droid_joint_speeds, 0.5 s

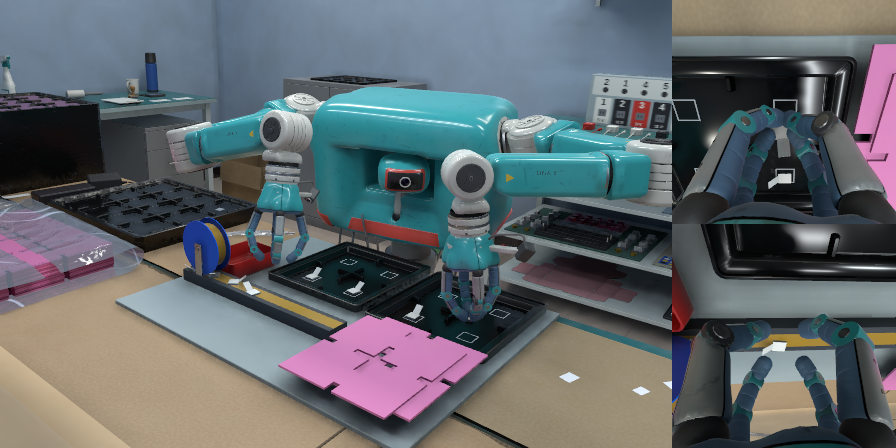R joints 85 32 -57 100 73 -100 42, 486 -51 836, 22 4 -97, 77 61 20, 35, tips 0 -24 123, 25 0 123, 0 24 123, -25 0 123. L joints 81 69 -67 113 89 -95 -84, 453 295 805, 2 14 -99, 82 57 10, 13, tips 0 6 122, 8 0 123, 0 -20 125, -13 0 123. Torso joints 273. Base. Camera 1293 535 1219, -82 -48 -31, -51 86 2

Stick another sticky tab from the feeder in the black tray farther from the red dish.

[-0.10, -0.09, 0.19, -0.36, 0.02, -0.03, 1.37, 0.72, 0.000, 0.000, 0.000, 0.000, 0.000, 0.000, 0.000, 0.000, 0.000, 0.000, 0.000, 0.000, -0.01, 0.00, 0.00, 0.00, -0.01, 0.00, 0.00, 1.00, 0.000, 0.003, 0.001, 0.000, 0.000, 0.000, 0.000, 0.000, 0.000, 0.000, 0.000, 0.000, 0.003, 0.000, 0.000, 0.000]
